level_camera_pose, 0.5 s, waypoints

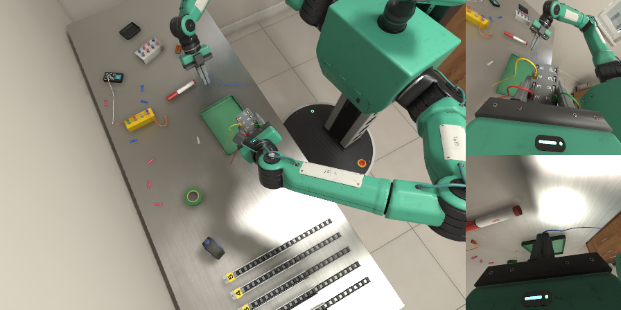R -143 940 687, 30 82 -49, 86 0 52, 2. L 18 769 406, -25 46 85, 78 -43 46, 50. Base. Camera 988, -4 93 37, 100 4 0
R464735422530582451586500552002 L505692351475546585578457546050 B500500500

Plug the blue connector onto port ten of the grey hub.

R471693423534580451564518575000 L505692352475546585578457546040
